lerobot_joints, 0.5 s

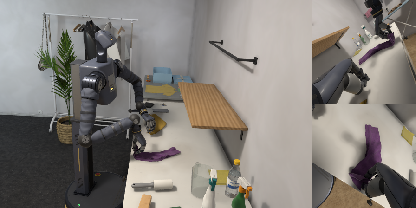R joints -1 26 -18 124 21 -102 19, 349 -231 153, -42 -8 -90, 89 15 -43, 1, tips 12 43 122, 16 58 125, 4 59 124, -13 53 122, -28 55 109. L joints 31 56 -84 120 -22 -24 71, 382 57 158, 27 -29 -92, -62 68 -39, 0, tips 11 -42 121, 22 -46 124, 3 -51 126, -13 -51 122, -27 -53 109. Torso joints 751. Base. Camera 683 -1699 1042, -14 93 -35, 98 17 6
{"right_j1.pos": -1.2, "right_j2.pos": 26.3, "right_j3.pos": -17.6, "right_j4.pos": 124.3, "right_j5.pos": 20.9, "right_j6.pos": -101.8, "right_j7.pos": 18.8, "right_grip.pos": 1, "right_thumb_x.pos": 11.8, "right_thumb_y.pos": 43.2, "right_thumb_z.pos": 121.6, "right_index_x.pos": 16.5, "right_index_y.pos": 58.3, "right_index_z.pos": 125.1, "right_middle_x.pos": 4.1, "right_middle_y.pos": 59.2, "right_middle_z.pos": 124.4, "right_ring_x.pos": -12.6, "right_ring_y.pos": 53.3, "right_ring_z.pos": 121.6, "right_little_x.pos": -28.0, "right_little_y.pos": 55.0, "right_little_z.pos": 109.3, "left_j1.pos": 30.6, "left_j2.pos": 55.7, "left_j3.pos": -83.9, "left_j4.pos": 120.5, "left_j5.pos": -22.4, "left_j6.pos": -24.2, "left_j7.pos": 70.9, "left_grip.pos": 0, "left_thumb_x.pos": 11.3, "left_thumb_y.pos": -42.1, "left_thumb_z.pos": 121.0, "left_index_x.pos": 22.3, "left_index_y.pos": -46.1, "left_index_z.pos": 124.2, "left_middle_x.pos": 3.4, "left_middle_y.pos": -50.6, "left_middle_z.pos": 125.6, "left_ring_x.pos": -12.7, "left_ring_y.pos": -50.9, "left_ring_z.pos": 121.9, "left_little_x.pos": -27.4, "left_little_y.pos": -53.1, "left_little_z.pos": 109.5, "t1.pos": 751.2, "forward.pos": 0.0, "left.pos": 0.0, "turn_left.pos": 0.0}

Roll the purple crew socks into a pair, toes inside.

{"right_j1.pos": 14.0, "right_j2.pos": 24.7, "right_j3.pos": -26.0, "right_j4.pos": 105.8, "right_j5.pos": 30.5, "right_j6.pos": -113.6, "right_j7.pos": 21.5, "right_grip.pos": 0, "right_thumb_x.pos": 19.8, "right_thumb_y.pos": 75.2, "right_thumb_z.pos": 102.5, "right_index_x.pos": 20.0, "right_index_y.pos": 36.0, "right_index_z.pos": 115.3, "right_middle_x.pos": 4.7, "right_middle_y.pos": 48.4, "right_middle_z.pos": 119.8, "right_ring_x.pos": -12.6, "right_ring_y.pos": 53.2, "right_ring_z.pos": 121.6, "right_little_x.pos": -27.9, "right_little_y.pos": 54.6, "right_little_z.pos": 109.3, "left_j1.pos": 30.6, "left_j2.pos": 55.7, "left_j3.pos": -83.9, "left_j4.pos": 120.4, "left_j5.pos": -22.4, "left_j6.pos": -24.1, "left_j7.pos": 70.9, "left_grip.pos": 0, "left_thumb_x.pos": 11.5, "left_thumb_y.pos": -41.8, "left_thumb_z.pos": 121.7, "left_index_x.pos": 22.8, "left_index_y.pos": -49.3, "left_index_z.pos": 125.3, "left_middle_x.pos": 3.6, "left_middle_y.pos": -49.0, "left_middle_z.pos": 124.7, "left_ring_x.pos": -12.7, "left_ring_y.pos": -51.0, "left_ring_z.pos": 121.9, "left_little_x.pos": -27.5, "left_little_y.pos": -53.1, "left_little_z.pos": 109.5, "t1.pos": 751.4, "forward.pos": 0.0, "left.pos": 0.0, "turn_left.pos": 0.0}
